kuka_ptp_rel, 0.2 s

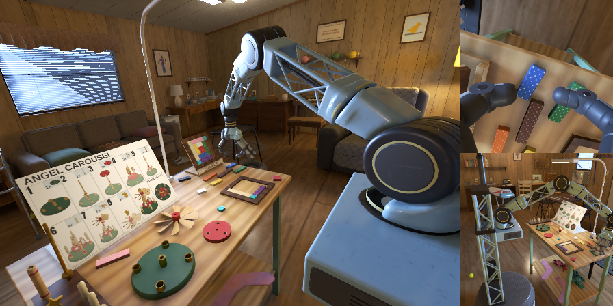R joints 19 57 -12 70 13 54 126, 814 -367 58, 1 0 -100, -93 -36 0, 41, tips 0 -35 158, 30 123 158, 0 30 160, -30 123 159. Torso joints 471. Base. Camera 91 484 493, 62 -71 -35, -77 -64 -7

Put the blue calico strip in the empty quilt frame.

PTP_REL {A1 -1.16, A2 1.11, A3 -2.48, A4 -0.96, A5 2.22, A6 1.20, A7 8.81}
GRIP(41.4)
SET_thumb({thumb_x 0.0, thumb_y 2.2, thumb_z -0.5})
SET_middle({middle_x 0.0, middle_y 3.3, middle_z 0.3})
SET_ring({ring_x 0.0, ring_y 1.1, ring_z 0.0})
